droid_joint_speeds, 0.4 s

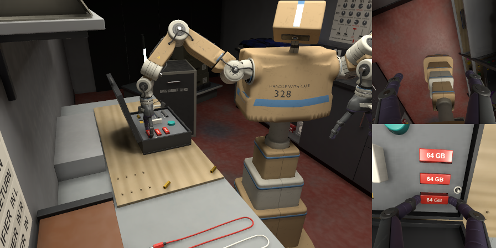R joints 28 133 -85 103 -34 27 61, 29 -669 92, 1 0 -100, 96 27 1, 54, tips 0 -35 146, 0 36 147. L joints 132 -6 -119 76 -67 48 -99, 405 59 228, 0 0 -100, 0 -100 0, 126, tips 0 75 146, 0 -74 147. Torso joints 511. Base. Camera 1158 -624 686, -89 10 -45, 12 99 -1

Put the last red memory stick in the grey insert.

[-0.06, 0.12, 0.12, 0.04, -0.05, 0.11, -0.04, 0.44, 0.000, -0.023, 0.001, 0.000, 0.020, 0.000, 0.00, 0.00, 0.00, 0.00, 0.00, 0.00, 0.00, 0.00, 0.000, 0.000, 0.000, 0.000, 0.000, 0.000, 0.000, 0.000, 0.000, 0.000]
